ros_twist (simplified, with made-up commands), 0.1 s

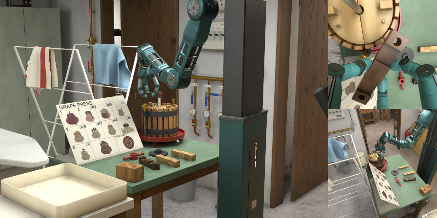R 488 -166 279, -7 -12 -99, -72 69 -3, 32, tips 0 -29 153, 20 11 151, -19 11 151. Base. Camera -900 1703 621, 56 -81 -18, -82 -57 0

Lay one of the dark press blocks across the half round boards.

twist: {linear: {x: 0.025, y: -0.187, z: 0.098}, angular: {x: -0.02, y: 0.06, z: -1.02}}
gripper: {position: 0.018}
thumb: {thumb_x: 0.000, thumb_y: 0.000, thumb_z: 0.000}
index: {index_x: 0.000, index_y: 0.000, index_z: 0.000}
middle: {middle_x: 0.000, middle_y: 0.000, middle_z: 0.000}
cmd_vel: {linear: {x: 0.000, y: 0.000}, angular: {z: 0.00}}
